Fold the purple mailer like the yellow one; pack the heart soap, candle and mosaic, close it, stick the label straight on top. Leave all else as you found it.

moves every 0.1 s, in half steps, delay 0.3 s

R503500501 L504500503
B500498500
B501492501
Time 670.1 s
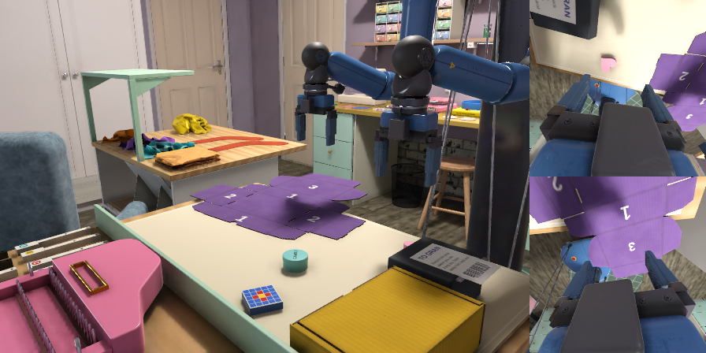C516 R535564544500600500431500572094e611529569 L568564450500600500430500572094e646518478

B502484502
L500500504 B503476503
B504468503
B505462504
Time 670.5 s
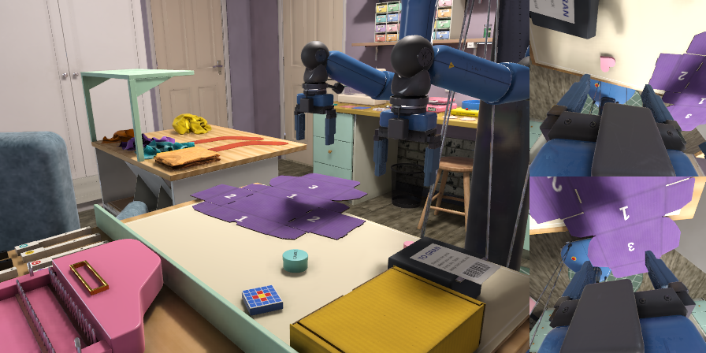C516 R534564544500600501430499572094e610529570 L567564451500600500430500572094e645518479

B506456504
B507451505
B508447506
B508443507
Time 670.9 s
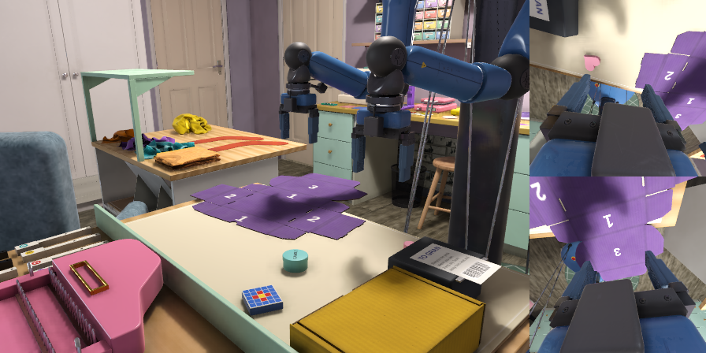C516 R522564553500600500430500571094e600529578 L556564460500600500430500571094e635518487

B508440506
B508438506
B508439507
B508439507
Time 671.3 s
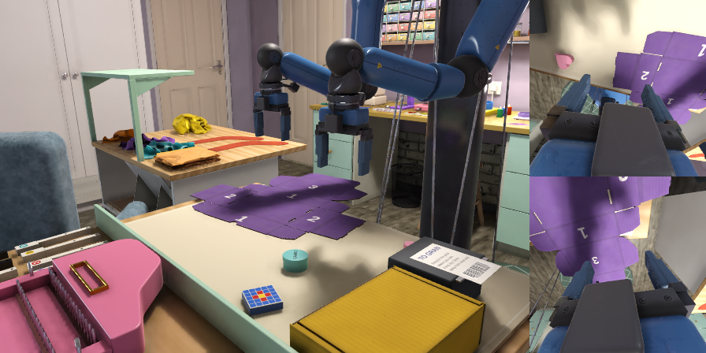C516 R502564565500600501428499570094e580529591 L538564473500600500428500570094e617518501

B508439507
B508441506
B508445506
B507450505
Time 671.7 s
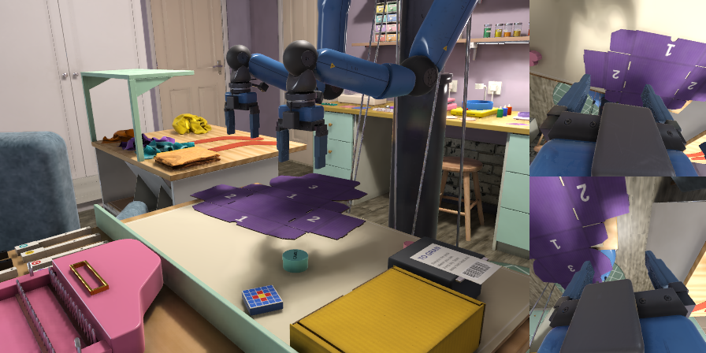C516 R479564579500600500427500568094e557529607 L517564488500600500427500568094e596518518

B506455505
B505460504
B504466504
B503473503
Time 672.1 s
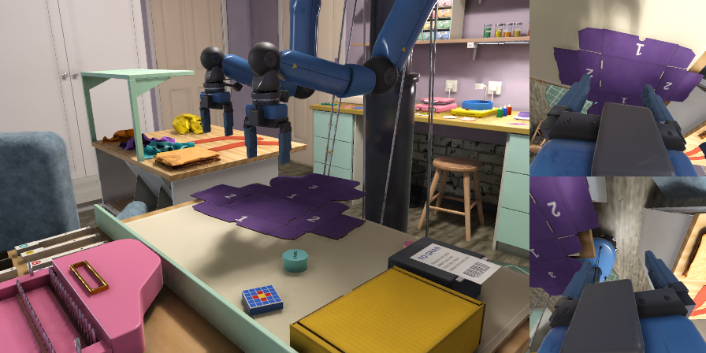C516 R459564591500600500426500567094e536529620 L498564500500600500426500567094e577518532

B503481502
B502489501
hold
hold
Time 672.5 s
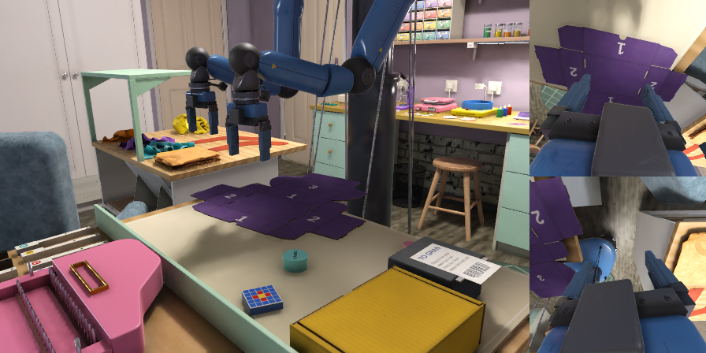C516 R449564597500600500425500566094e523529628 L489564507500600500425500566094e565518541

hold
hold
hold
hold
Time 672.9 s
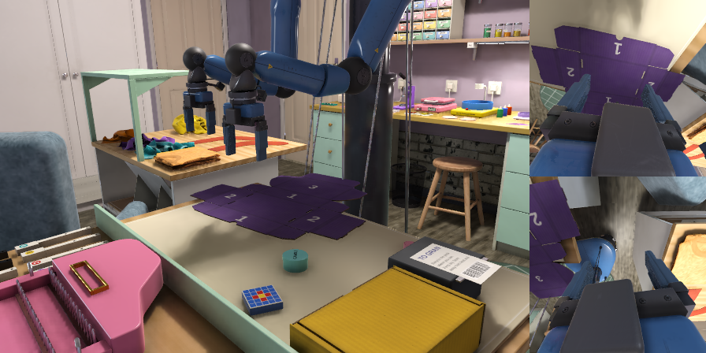C516 R447564598500600500425500566094e521529630 L487564507500600500425500566094e563518542

hold
hold
hold
hold
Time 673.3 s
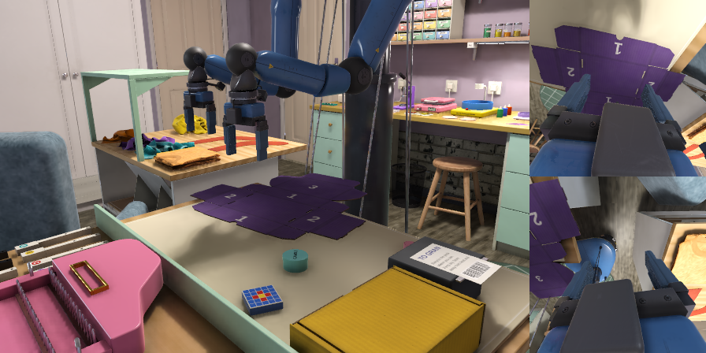C516 R447564598500600500425500566094e521529630 L487564508500600500425500566094e563518542

R523504484500500500476 L523504502500500500460
R544510467498500501500 L546508502500500500460
R563514453 L566512503500500500460
R576516442500500500500 L580516503500500500460
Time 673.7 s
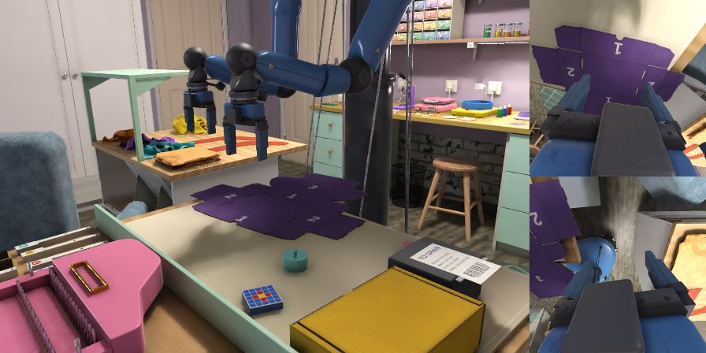C516 R447564598500600500425500566094e521529630 L488564507500600500425500566094e563518542

R582518436 L585518500500500500460
R580518437 L585520500500500500460
R580520435 L586520502500500500460
R580520435 L586520502
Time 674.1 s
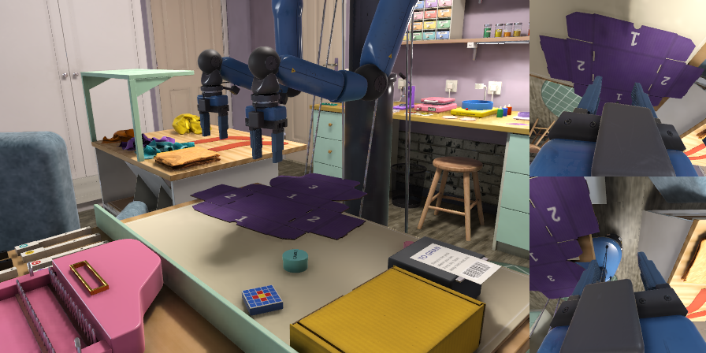C516 R461567586499600501425499566070e527529633 L502567507500600500425500566048e574523545

R580518435 L586520502
R581518435 L586520502
R581518435 L586518502
R581520435 L585518500
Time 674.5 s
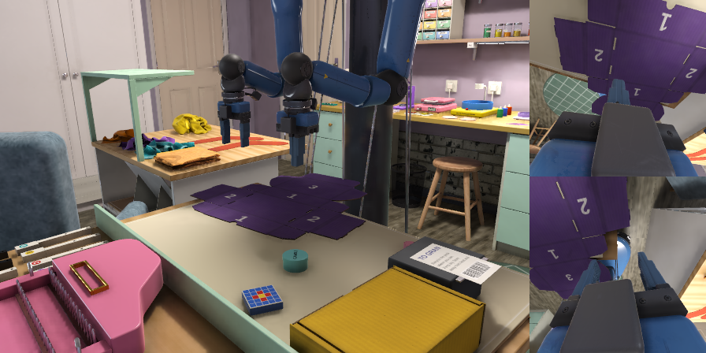C516 R479571571499600501425499566070e528529638 L521571507500600501425499566000e589528551

R581518435 L585520500
R578516436 L581520502
R566516444 L568516502
R553512458 L550512502
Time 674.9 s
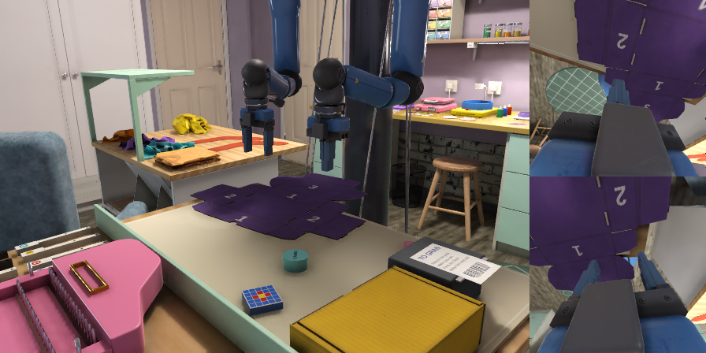C516 R496575557499600501425499566070e524529636 L540574507500600501425499566000e603529559

R529506478 L528508502497500499500
R510502493
hold
hold
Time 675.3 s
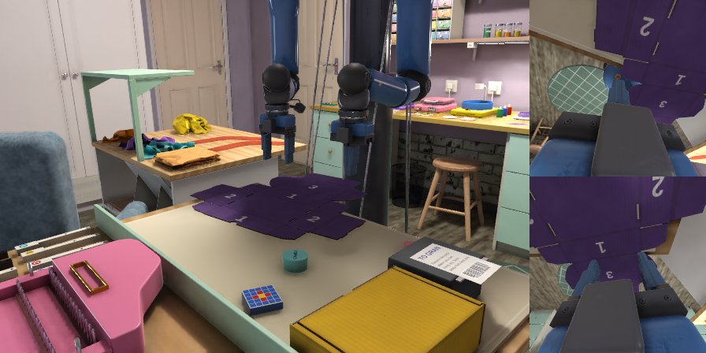C516 R509577546499600501425499566070e522529628 L553577506500600501425499566000e611529567

hold
hold
R504502504 L504502503
L504504504
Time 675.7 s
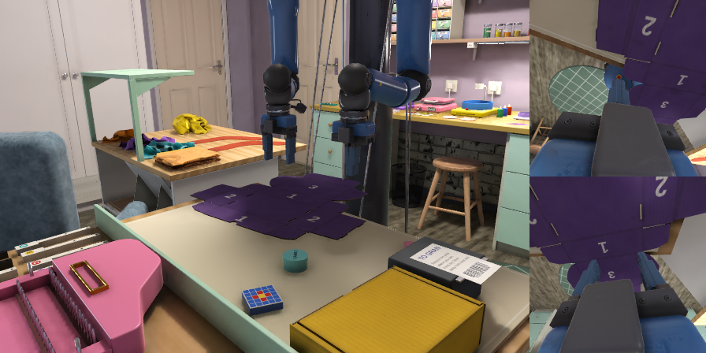C516 R509577545500600500425500566070e522529627 L553577506500600500425500566000e612529567

hold
hold
hold
R503506501 L501506502
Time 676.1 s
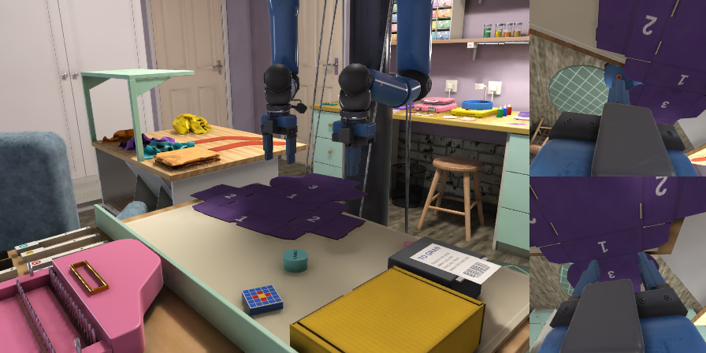C516 R509577546500600500425500566070e522529628 L554578507500600500425500566000e612529568

R503518501e495516473 L503518501e473520473
R504534503e495534473 L503534501e473538473
R502548504e495542473 L501546502e476546474
R501554502e495540473 L501552502e476544474
R501550502e495538473 L501550502e477544476
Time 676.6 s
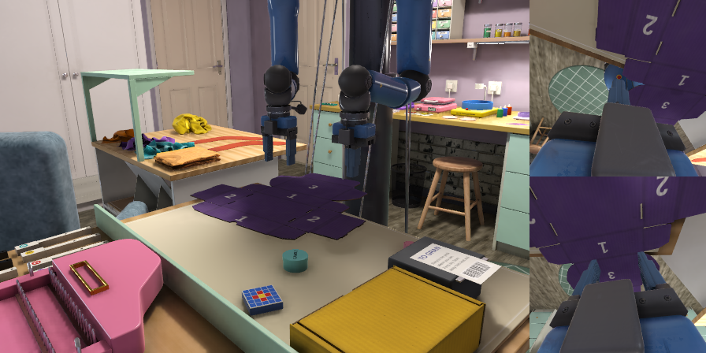C516 R509579545500600500425500566070e522531628 L554579507500600500425500566000e612530568

R503542501e495538473 L502542504e477544476
R504538503e495538473 L502538504e476544474
R504536503e495538473 L504538503e476544474
R503528501e495538473 L503530501e476544474
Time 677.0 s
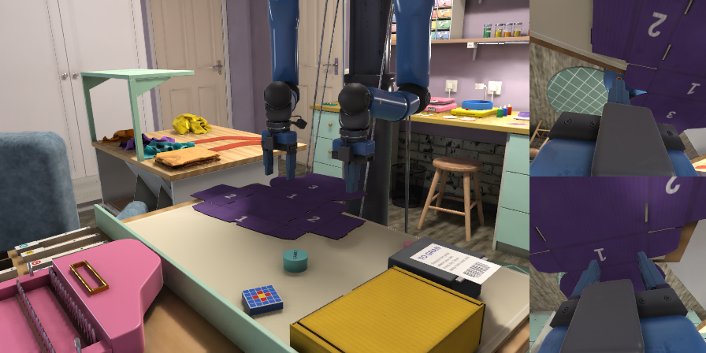C516 R509590546500600500425500566070e522540628 L554590506500600500425500566000e612539568

Re495522471 Le476528474
L501502502
hold
hold
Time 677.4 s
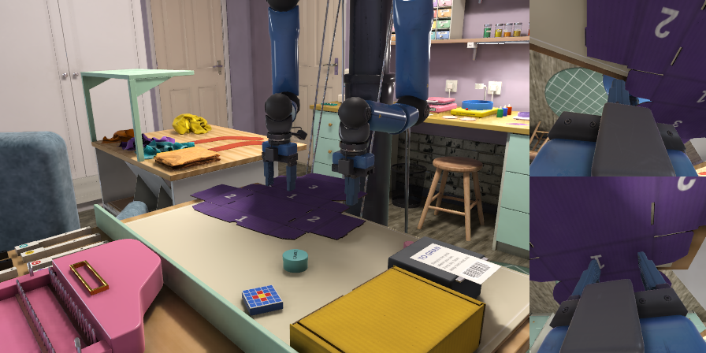C516 R509598546500600500425500566070e522549628 L554598507500600500425500566000e612548568

hold
R502518504 L499516503
R500532504 L497526504502500499500
R499532503 L499518503
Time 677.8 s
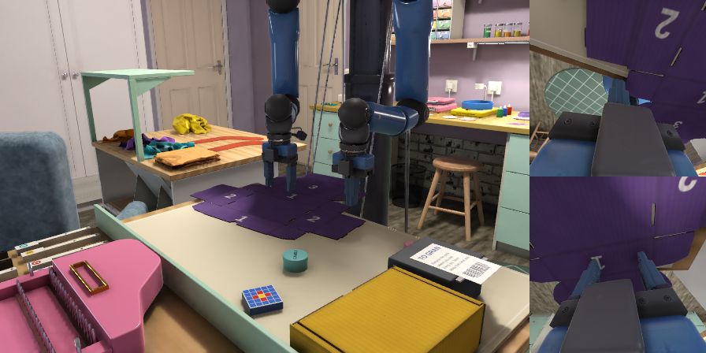C516 R509598545500600500425500566070e522549627 L554598507500600500425500566000e611549567

R501526502497500499500 L501506502
R503518501
hold
hold
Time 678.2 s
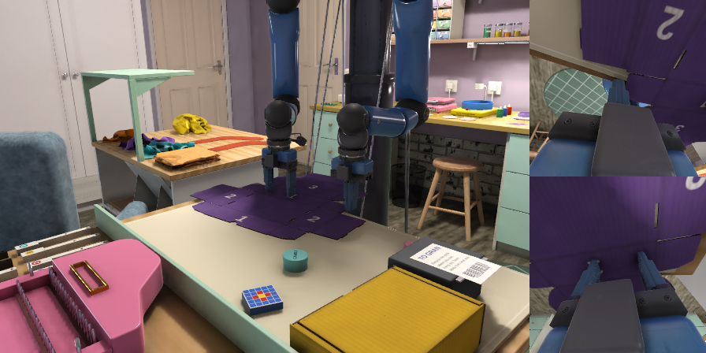C516 R509602546500600500425500566070e522549628 L553601507500600501425500566000e611549567

R502518504
hold
hold
L498510501
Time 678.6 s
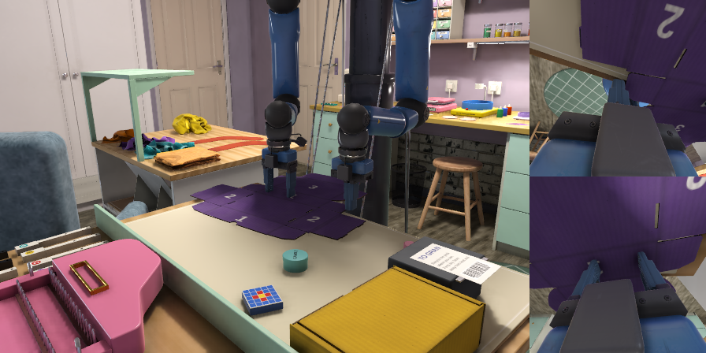C516 R509602546500600500425500566070e522549628 L553601507500600500425500566000e611549567

L494518501498500501500
L491514504
L491506509
hold
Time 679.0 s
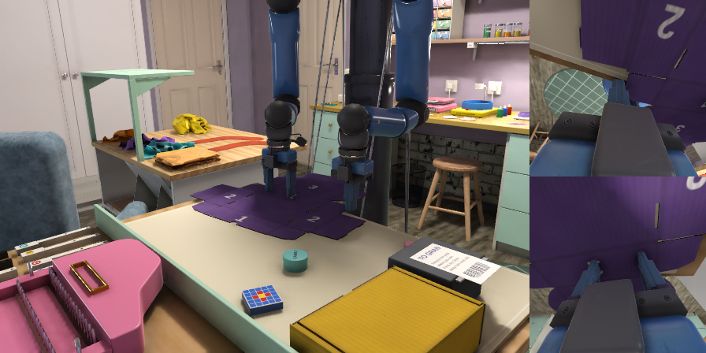C516 R509602546500600499425500566070e522549628 L553602507500600500425500566000e611549567

L497502504
L496490504
L494476505
L493472508
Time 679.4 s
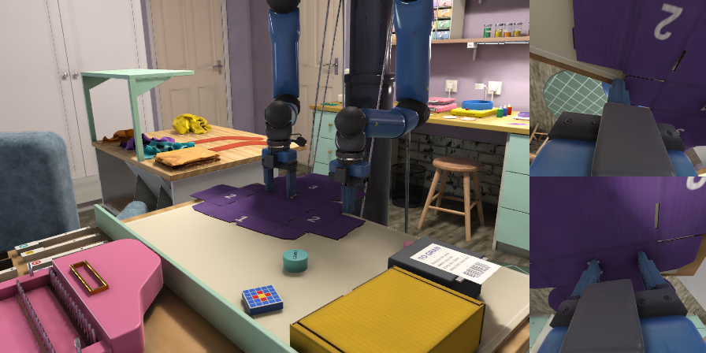C516 R509602546500600500425500566070e522549628 L552603508500600499425501566000e612549567

L489472510
L486472512
L485474514
L481478516
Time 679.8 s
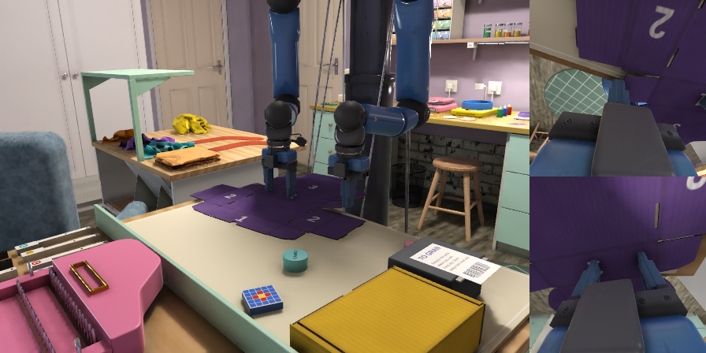C516 R509602546500600500425500566070e522549628 L551599508500600499425501566000e611549566

L483484515
L497502504
L513520489
L522536482
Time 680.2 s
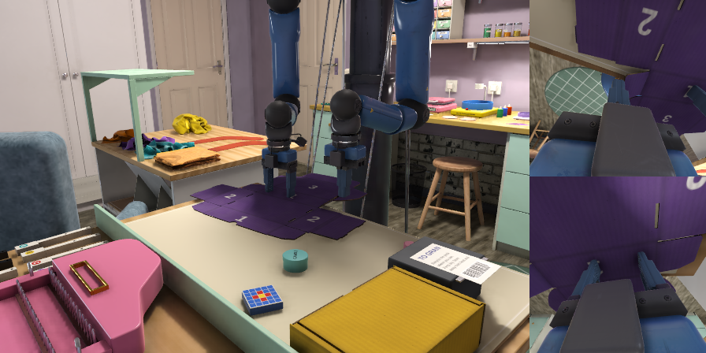C516 R509602546500600500425500566070e522549628 L549592510500600499425501566000e610549565

L522544482
L514544488
L506538495
L504524498
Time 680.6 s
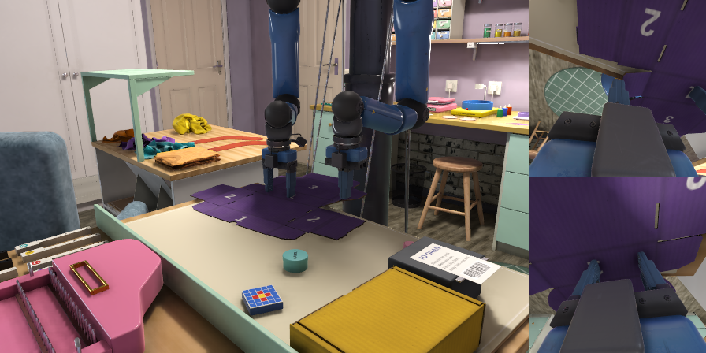C516 R509602546500600500425500566070e522550628 L551595509500600500425500566000e611549566

hold
hold
hold
hold
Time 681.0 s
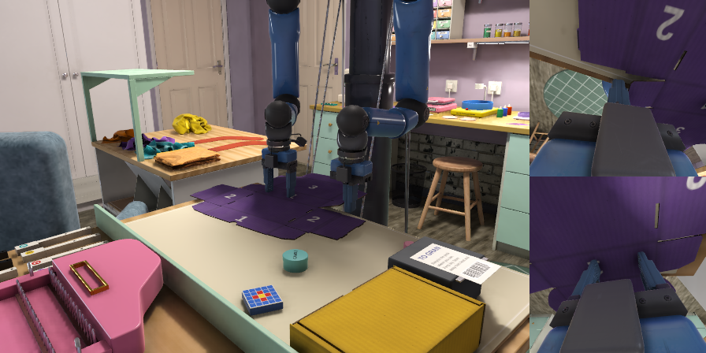C516 R509602546500600500425500566070e522549628 L553602507500600500425500566000e611549567

hold
L498504501
hold
L498502501
hold
L500502500
L500502500
L494494505
L487484511
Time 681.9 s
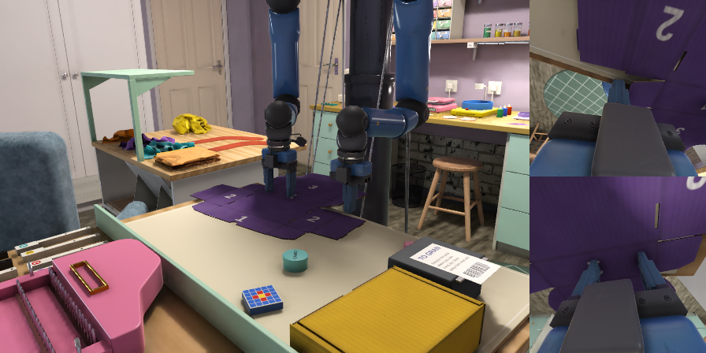C516 R509602546500600500425500566070e522549628 L552602507500600500425500566000e611549567

L483474515
L480466519
L474466524504500503500
L468472530504500504500
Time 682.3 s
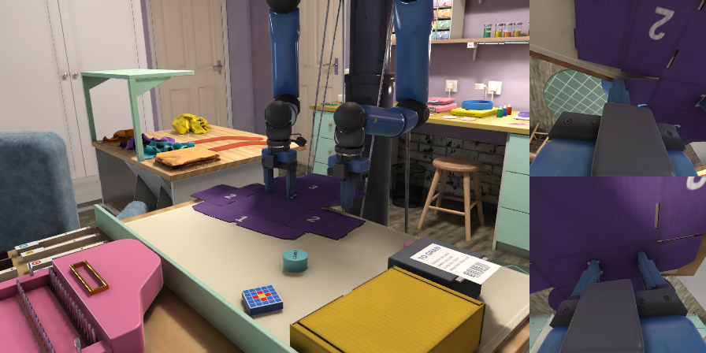C516 R509602546500600500425500566070e522549628 L551600508500600500425500566000e611549566

L462480535505500506500
L459490539506500508500
L456498538507500510500
L454508539510500511500
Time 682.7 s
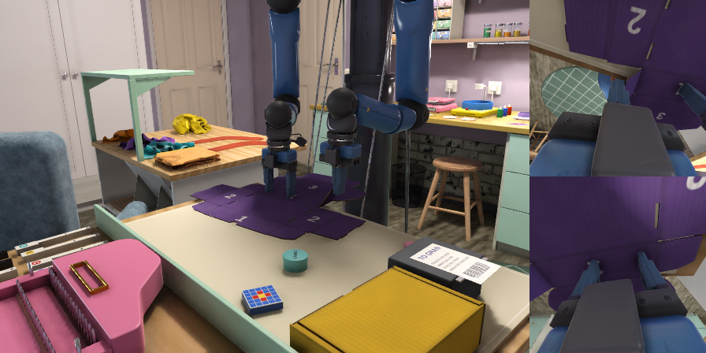C516 R509602546500600500425500566070e522549628 L545591513498600501425498566000e610549564

L458522537510500511500
L463534534510500511500
L470542529510500511500
L479542520507500510500
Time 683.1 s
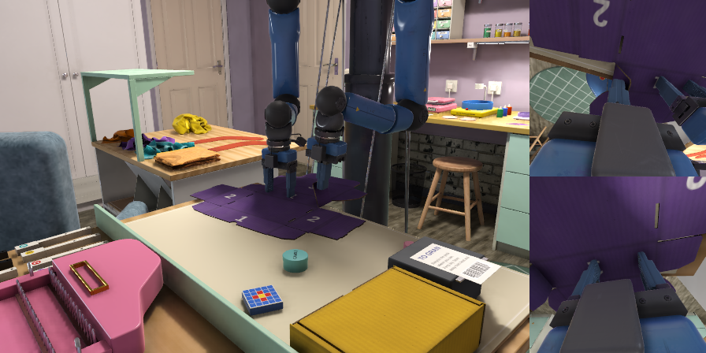C516 R509602546500600500425500566070e522550628 L537591521492599506425490566000e609549563

L488528513
L498508505
L502480499
L504456498
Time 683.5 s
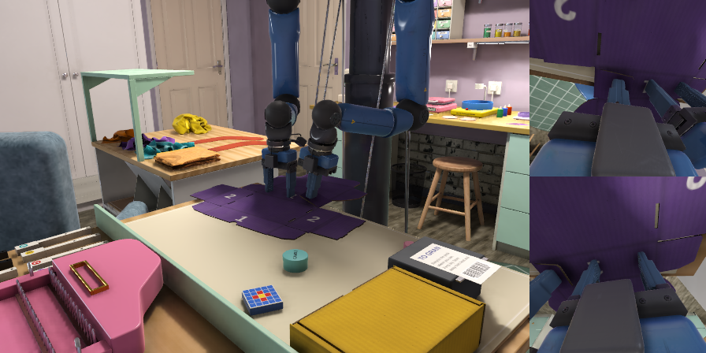C516 R509602546500600500425500566070e522549628 L530599527484598513426480565000e610549563

L504442498
R502514504 L502440499
R498494505 L496458504
R488472513500500500460 L487484511
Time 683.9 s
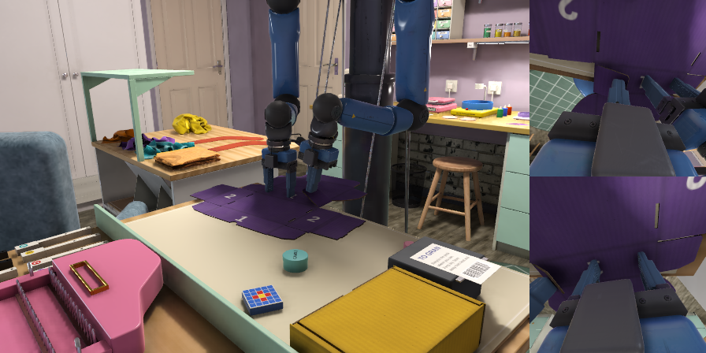C516 R509602546500600500425500566070e522549628 L530593527484598513427479565000e610549563

R460470536500500500460 L484506517
R435488562500500500460 L483522520498500496540
R423500574 L487538518493500490540
R422502573500500500460 L489548514487500487540
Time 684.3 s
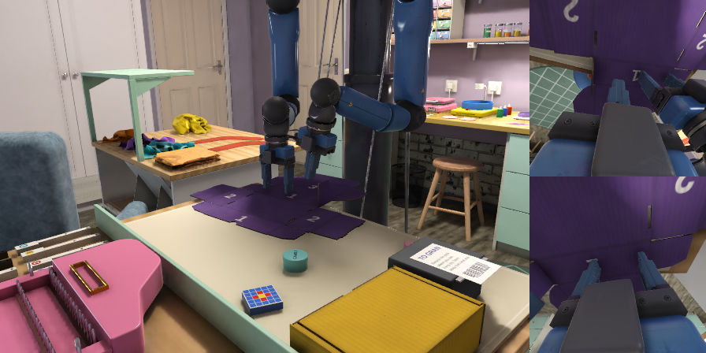C516 R506598547500600500425500566070e522550629 L528585527484598513427479565000e607550561

R431504564500500500460 L492552511486500485540
R445508550501500502461 L496552506486500485540
R458516541 L497542504490500489540
R469520531 L500530504495500494539
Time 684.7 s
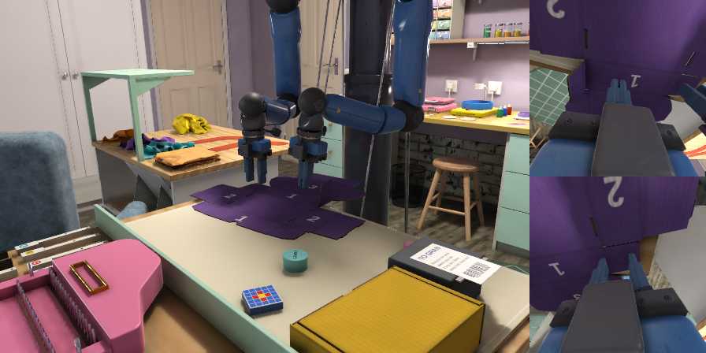C516 R491597561501600499425501566039e525549637 L525592530490599508425488566002e606550560

R483516520 L502526504
L502524504
L501516502
hold
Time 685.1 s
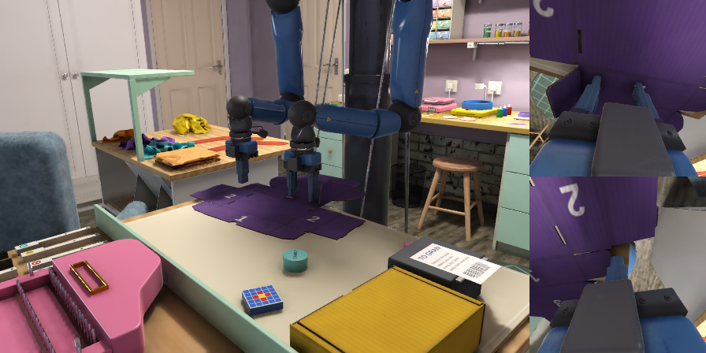C516 R481600570501600500425501566000e529549639 L524601531499600500425499566059e603550559

hold
hold
hold
R500502500
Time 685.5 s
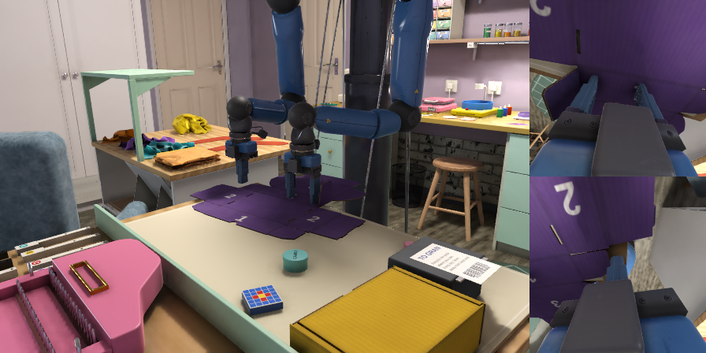C516 R481600571500600500425500566000e529549639 L524602531500600500425500566070e603549559

R499502498
hold
hold
R500504500
hold
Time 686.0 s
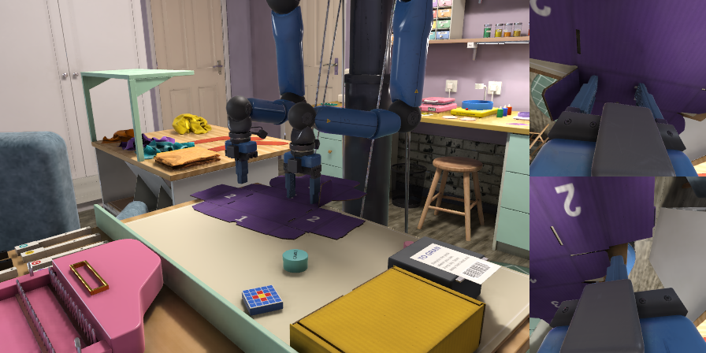C516 R480600571500600500425500566000e529549639 L524602531500600500425500566070e603550559

R500504500
R500512500
R502520499
R507516496
R510506493
R508502494
